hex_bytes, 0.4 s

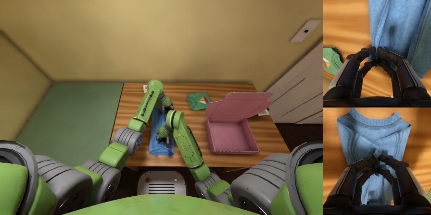R 7 724 244, -21 98 0, -98 -21 0, 0, tips 18 -7 147, 18 8 146, -18 5 147, -18 -9 147. L 50 725 442, 34 94 0, -94 34 0, 0, tips 19 6 148, 18 -9 149, -18 -7 149, -18 7 147. Base. Head 0 57. Camera 753, 0 84 54, 100 0 0

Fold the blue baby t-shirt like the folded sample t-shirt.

8018078067E3803802BD17FA5C78C7800A94922800ABB93080056492E80182D7F3800800800FFF800800800800800800800800800800800800800800800800800
